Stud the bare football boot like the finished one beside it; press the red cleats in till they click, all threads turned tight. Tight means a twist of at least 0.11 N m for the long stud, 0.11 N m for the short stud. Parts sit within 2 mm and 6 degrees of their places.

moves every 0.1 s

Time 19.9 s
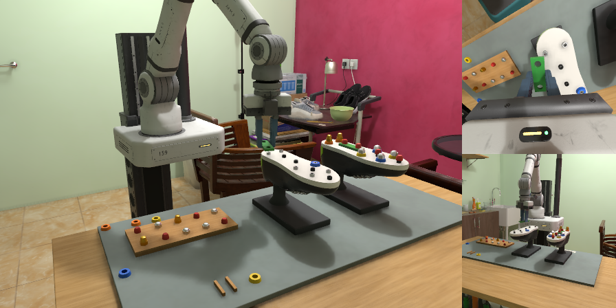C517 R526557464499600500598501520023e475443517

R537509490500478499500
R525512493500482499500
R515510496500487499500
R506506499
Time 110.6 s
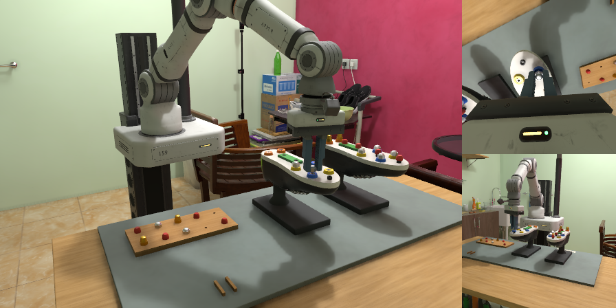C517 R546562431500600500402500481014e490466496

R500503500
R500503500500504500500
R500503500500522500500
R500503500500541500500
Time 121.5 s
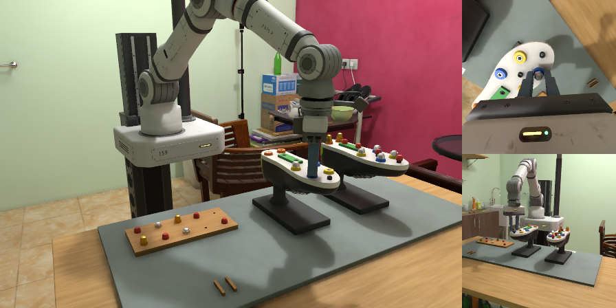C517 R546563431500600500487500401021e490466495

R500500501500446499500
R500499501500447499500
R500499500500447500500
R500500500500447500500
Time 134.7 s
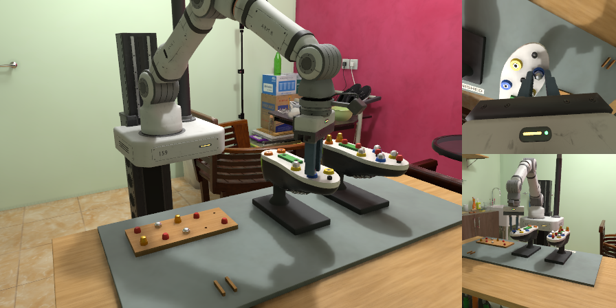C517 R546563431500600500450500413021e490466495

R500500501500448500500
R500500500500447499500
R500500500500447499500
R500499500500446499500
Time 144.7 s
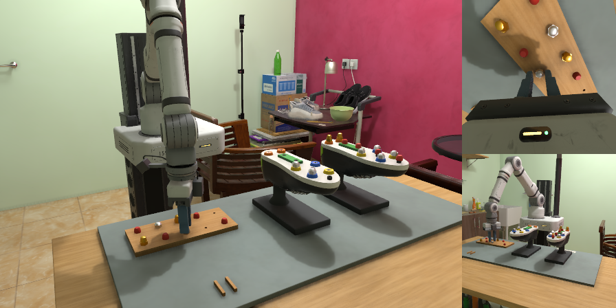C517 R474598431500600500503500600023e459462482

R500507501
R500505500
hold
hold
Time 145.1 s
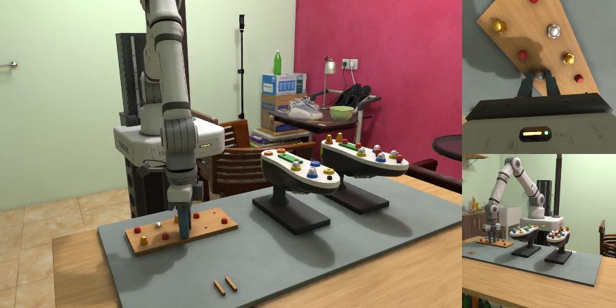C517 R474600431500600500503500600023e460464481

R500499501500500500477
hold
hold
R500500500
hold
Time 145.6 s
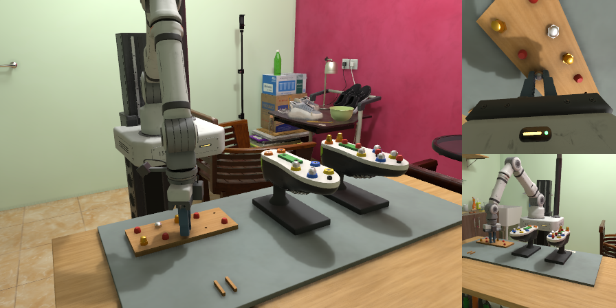C517 R474600432500600500503500600015e460463481

hold
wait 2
R500494500
R500486500
R502474501
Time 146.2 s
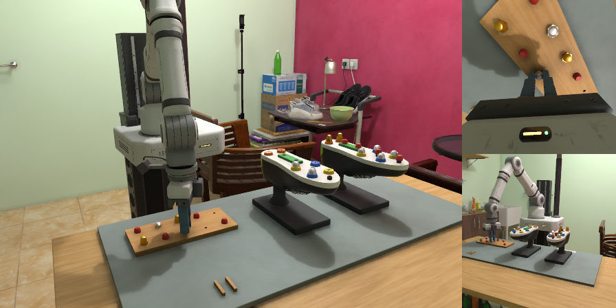C517 R474597432500600500503500600014e459462483

R506465501500499500500
R516461504500494500500
R527461506500486500500
R537466508500478500500
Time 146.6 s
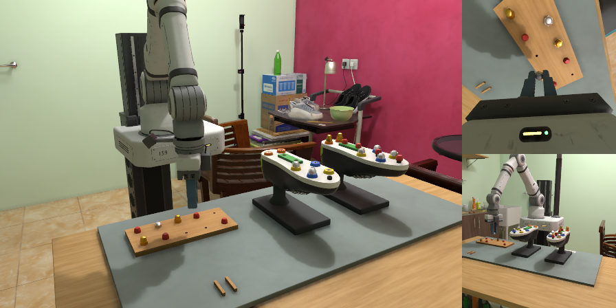C517 R481581433500600500493500600014e460453492

R543472509500473500500
R547477509500471500500
R548480510501471499500
R548481510501471499500
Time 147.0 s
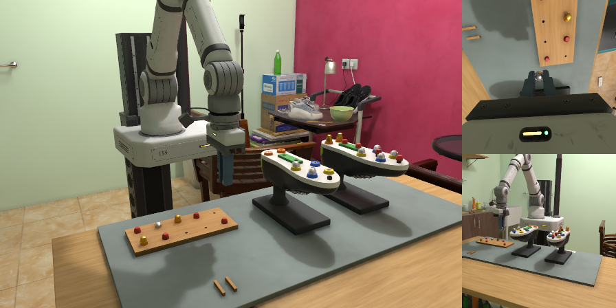C517 R500570438500600500452500588014e468450500

R548481510500471499500
R548480510500471500500
R548480510500471500500
R547481510500470499500
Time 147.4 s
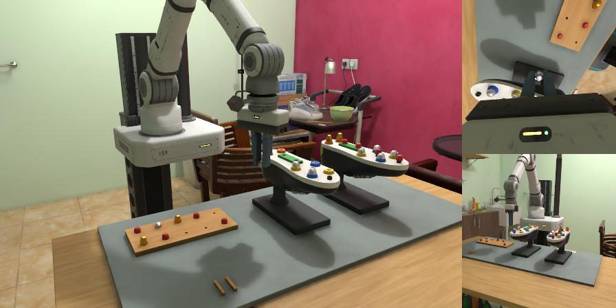C517 R521561443499600500419500559014e476450504

R547482510500470499500
R548482510500471499500
R548486509501471499500
R542498508501471500500
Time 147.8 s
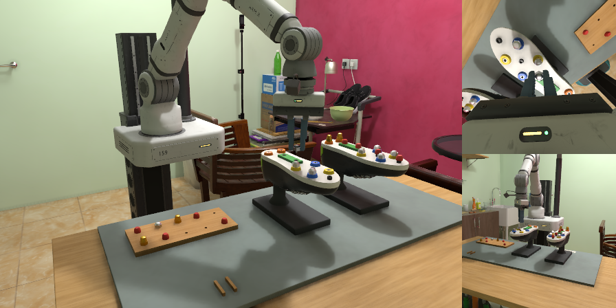C517 R542554448500600500402500517014e485453507

R533510506500472500500
R519515504500478499500
R507514502500485499500
R500509500500492499500
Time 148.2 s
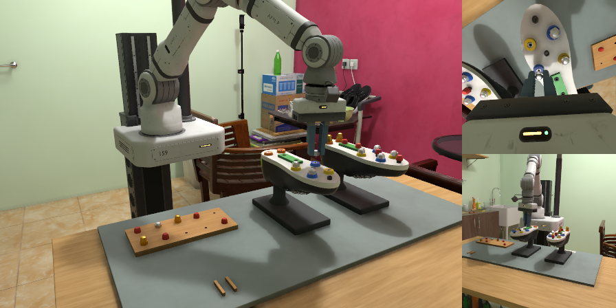C517 R552559450500600500401500484014e491458506

hold
R500501500
hold
hold
R499502501
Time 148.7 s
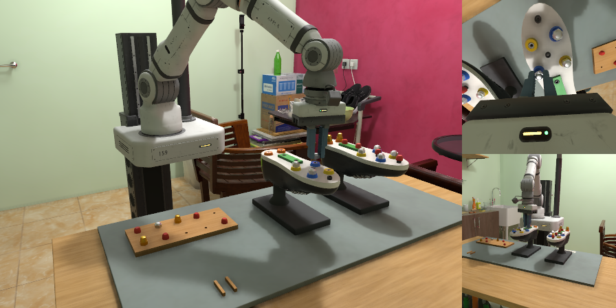C517 R552560450500600500402500481014e491459506

R499505501
R500506500
R500505500
R500503500
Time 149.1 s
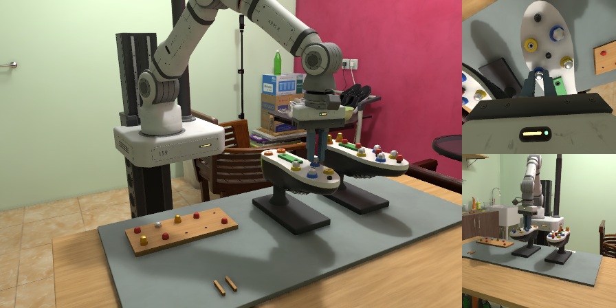C517 R552563450500600500402500481014e492459505

R500503500500504500500
R500503500500523500500
R500503500500543500500
R500503500500553501500
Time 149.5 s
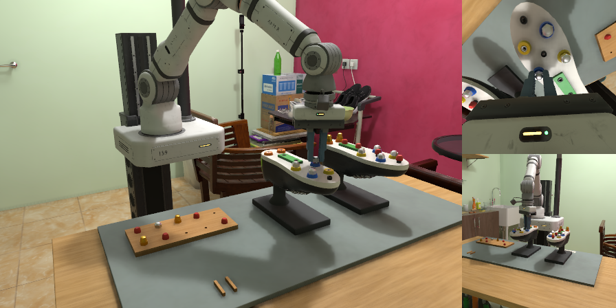C517 R552563450501600500401500514014e492459505

R500503500500555501500
R500503500500555501500
R500503500500555501500
R500503500500555501500
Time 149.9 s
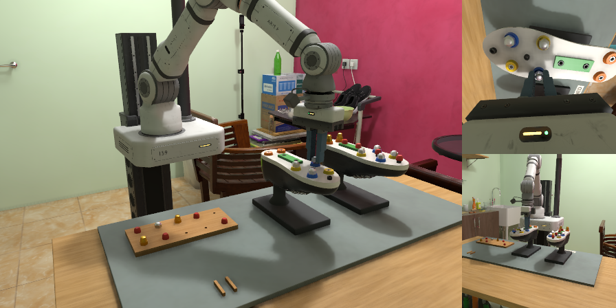C517 R552563450501600500443500582014e492459505

R500503499500555501500
R500503499500555501500
R500503499500555501500
R500503499500556501500
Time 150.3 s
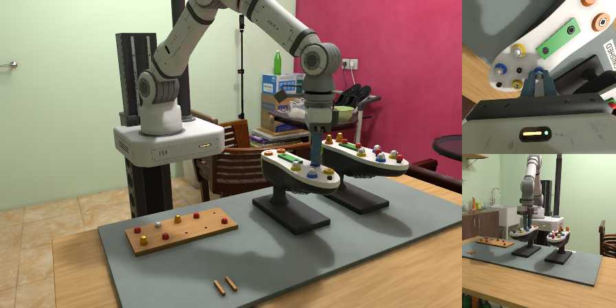C517 R552563450500600500520500598014e492459505

R500503499500556501500
R500503499500555501500
R500502499500555501500
R500502498500555501500
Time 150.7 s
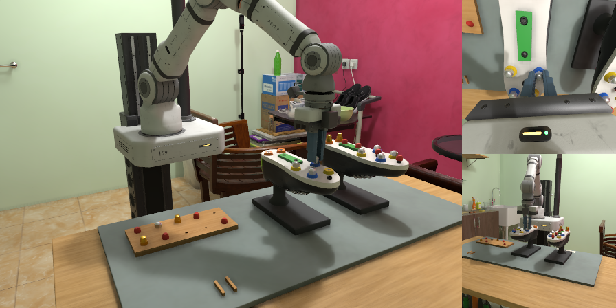C517 R552563450500600500586500552014e492459506

R500502498500555500500
R500502498500555500500
R500502498500555501500
R500502498500555501500
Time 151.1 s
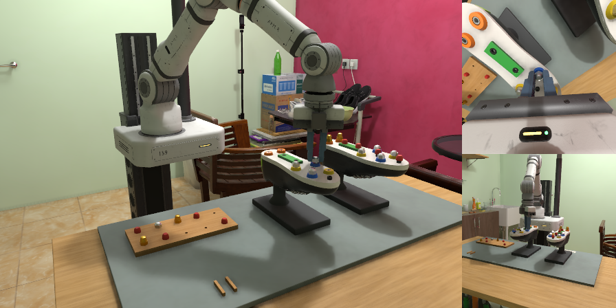C517 R552563450500600501596500473014e492459505

R499502498500556501500
R499502498499556501500
R499502498500555501500
R499502499500555501500
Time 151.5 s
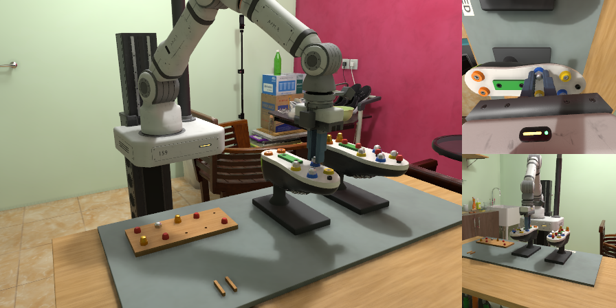C517 R552563450501600501546500411014e492459505

R499502499500555501500
R499502499500555501500
R499502499500553502500
R499502499500539501500
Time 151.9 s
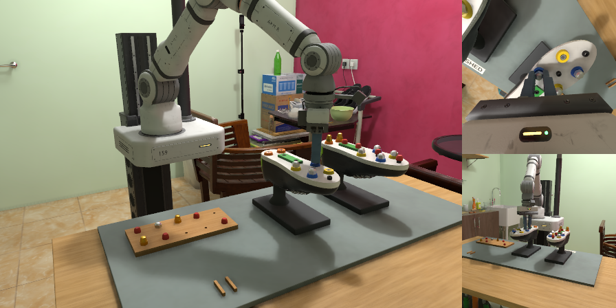C517 R552563450501600500467500405014e492459505

R499501500500523501500
R499501500500511501500
hold
R499501500500501500500
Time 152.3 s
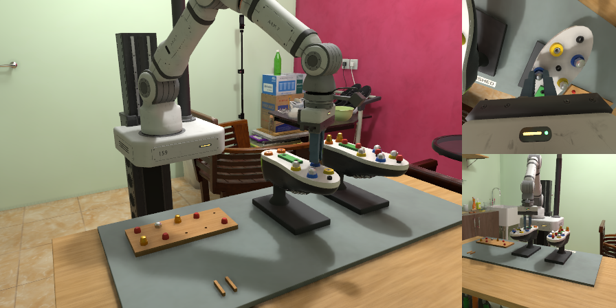C517 R552563450500600500448500414014e492459505

hold
R499501500500501500510
R499501500500500500508
hold
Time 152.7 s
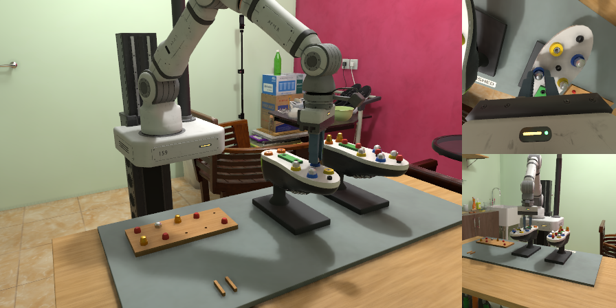C517 R552563450500600500448500415024e492459505

hold
R500499500500497500500
R500499500500478500500
R500500500500458500500
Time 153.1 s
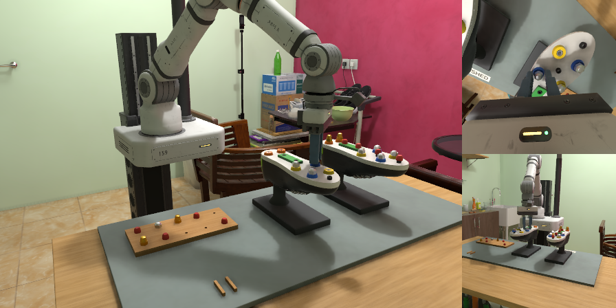C517 R552563450500600500468500405022e492459505

R500500500500448500500
R500500501500447499500
R500500501500447499500
R500500500500446500500
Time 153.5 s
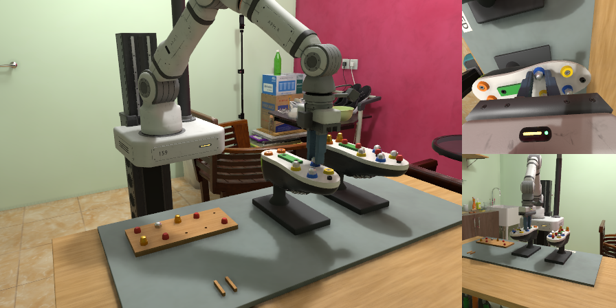C517 R552563450500600500546500411022e492459505

R500499500500446500500
R500500500501447499500
R499500500500447499500
R499500500500446500500
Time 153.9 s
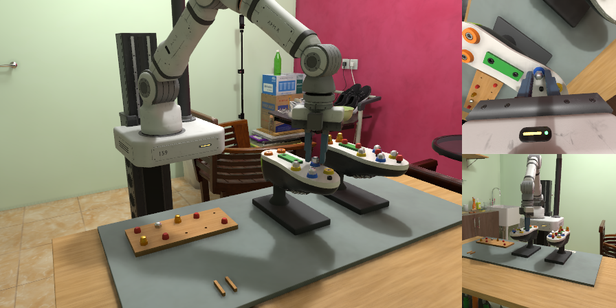C517 R552563450500600500596500472022e492459505

R500499500500446500500
R501500500500447499500
R500500500500447499500
R499499500500447500500
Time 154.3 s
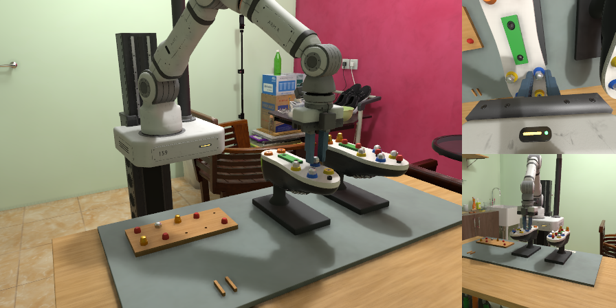C517 R552563450500600500587500550022e492459505

R500499500500446500500
R500500500500446499500
R500500501500447499500
R500500500500447500500
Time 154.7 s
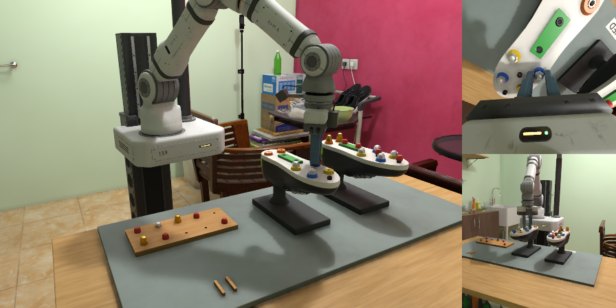C517 R552563450500600500525500597022e492459505

R500500500500446500500
R500500500500446500500
R499499500500447499500
R500499501500447499500
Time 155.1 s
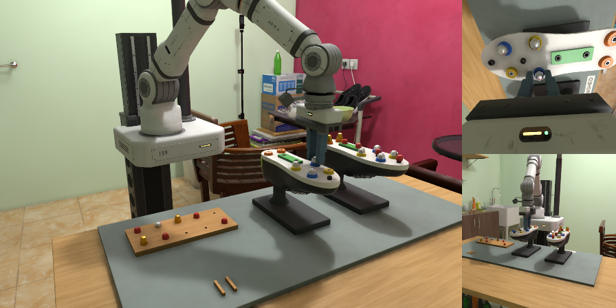C517 R552563450500600500447500585022e492459505

R500500500500447499500
R500500500500446500500
R500500500500446500500
R500500500500450499500
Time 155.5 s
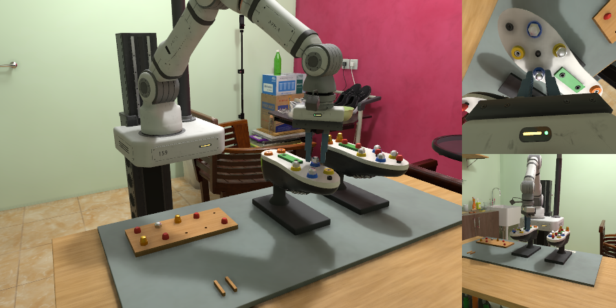C517 R552563450500600500402500521022e492459505

R500500500500469499500
hold
hold
R500500500500500500478
hold
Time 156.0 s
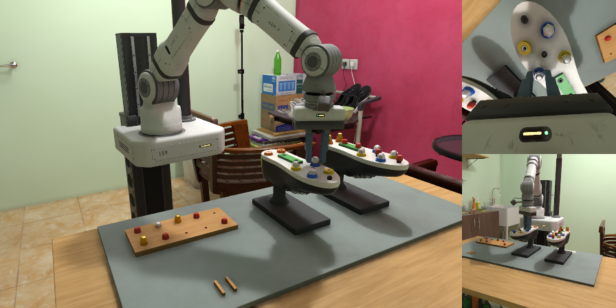C517 R552563450500600500400500503022e492459505

hold
hold
hold
hold
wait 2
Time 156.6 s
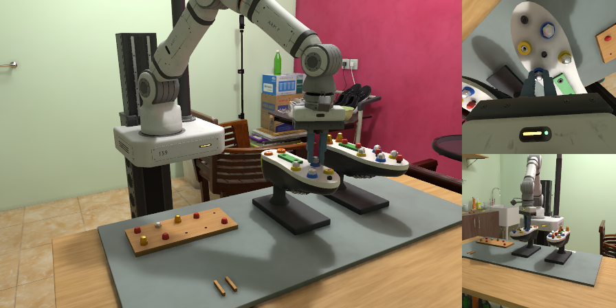C517 R552563450500600500400500503014e492459505

R500499501500522500500
R500499501500545501500
R500499501500553501500
R500499501500553501500
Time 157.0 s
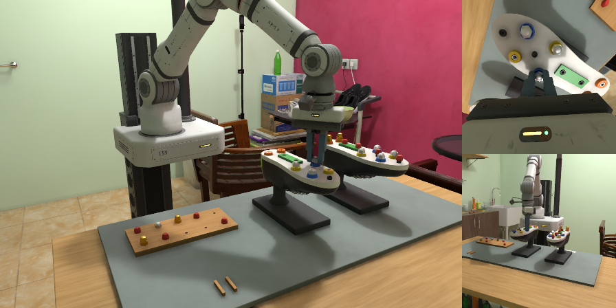C517 R552563450500600500415500553014e492459505

R500499500500553501500
R500499500500554501500
R500499500500554501500
R501499500500553501500
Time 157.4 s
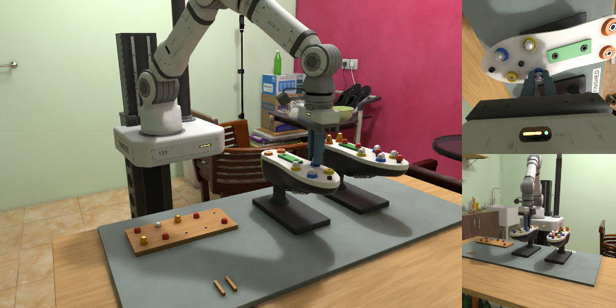C517 R552563450500600500479500598014e492459505

R501499500500553501500
R501499500500554500500
R501499499500554500500
R501499499500553500500
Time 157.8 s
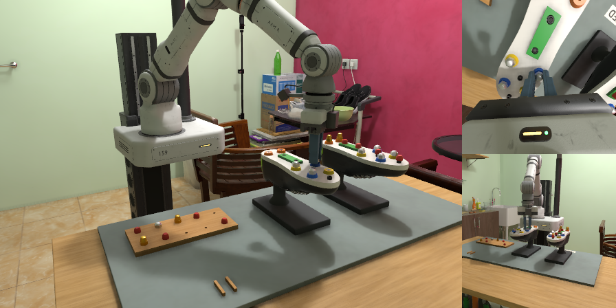C517 R552563450500600500556500583014e492459505

R500499499500553501500
R500499499500554501500
R500499499499554501500
R500499499499554501500
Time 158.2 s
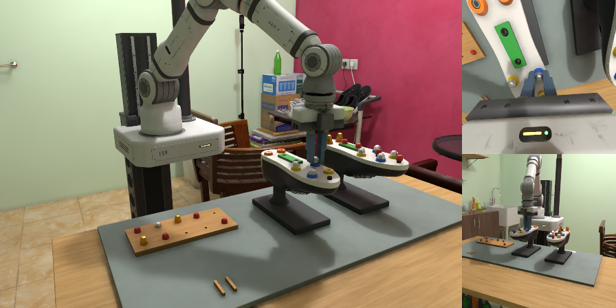C517 R552563450500600501599500517014e492459505

R500499499499553501500
R500499499500553500500
R499499499500554501500
R499499499500554501500
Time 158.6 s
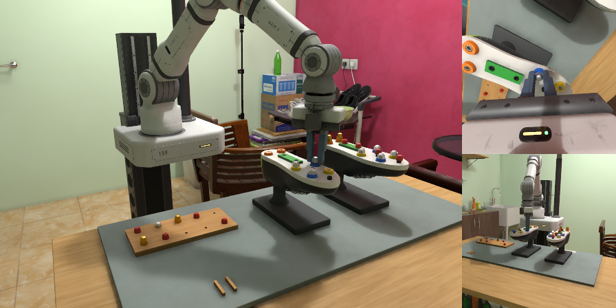C517 R552563450500600501580500440014e492459505

R499499499500553501500
R499499499500553501500
R499499499500554501500
R499499499500554501500
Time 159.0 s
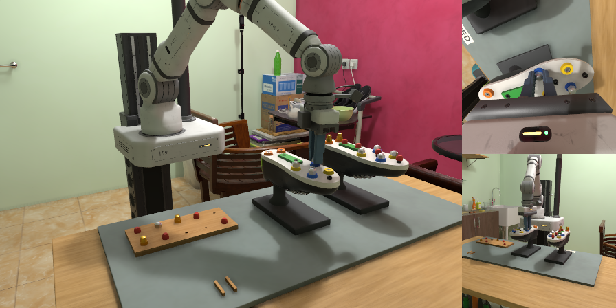C517 R552563450501600500513500401014e492459505

R499499500500553502500
R499499500500550502510
R499499500500531501507
R499499500500511500500
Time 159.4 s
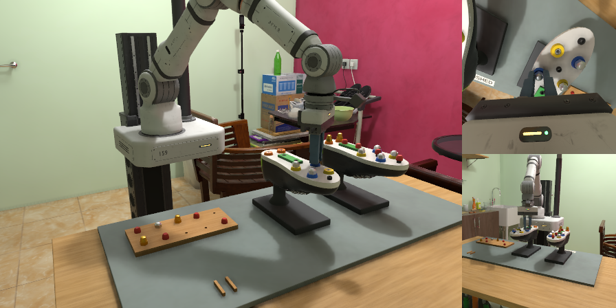C517 R552563450500600500449500414020e492459505

hold
R500500500500496500500
R500500500500477500500
R499500501500458500500
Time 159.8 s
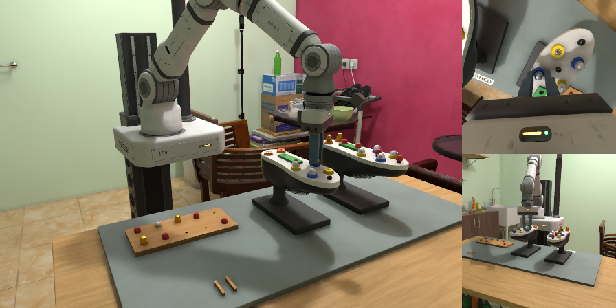C517 R552563450500600500460500408021e492459505

R500500501500449500500
R500499500500447499500
R500499500500446499500
R499500500500446499500
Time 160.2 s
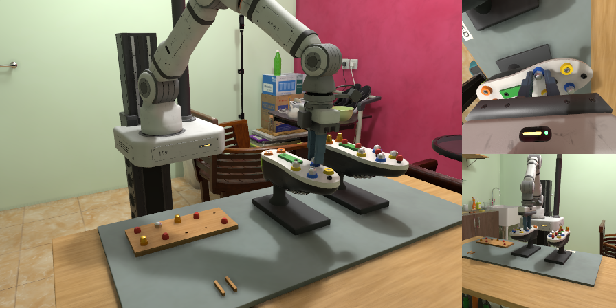C517 R552563450500600500537500407021e492459505

R500500500500446500500
R500500500500447500500
R500500500500447499500
R500499500500447499500
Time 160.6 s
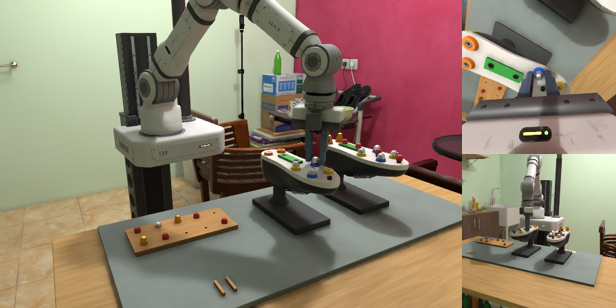C517 R552563450500600500593500462021e492459505

R500499500500446500500
R500500500500446500500
R500500501500447500500
R499500501500447499500
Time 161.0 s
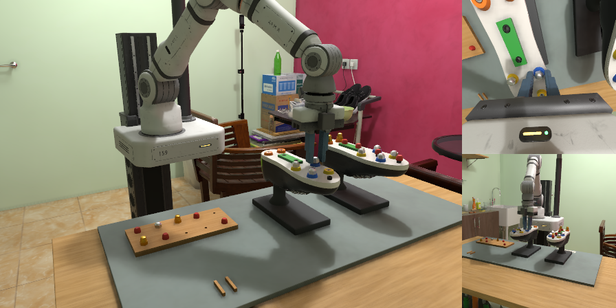C517 R552563450500600500591500540021e492459505

R500499500500446499500
R500499499500446500500
R500500500500447500500
R500500501500447500500
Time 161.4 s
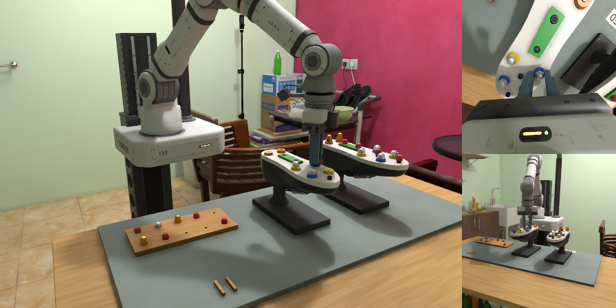C517 R552563450500600500534500594021e492459505

R500500500500447500500
R500500500500446499500
R500500500500446499500
R499499500500447500500
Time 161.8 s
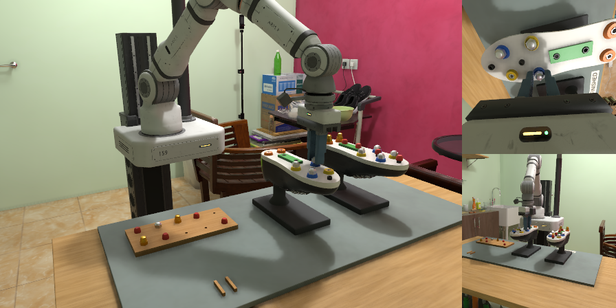C517 R552563450500600500456500590021e492459505

R500499500500447500500
R500500500500446499500
R500500500500446499500
R499500500500450500500
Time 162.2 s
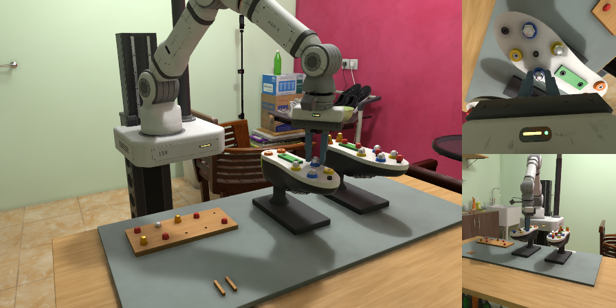C517 R552563450500600500405500530021e492459505

R500500501500469500500
hold
R500499500
R500499500500500500478
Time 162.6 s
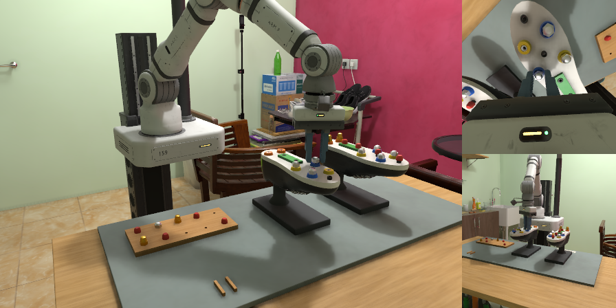C517 R552563450500600500400500503021e492459505

hold
hold
hold
hold
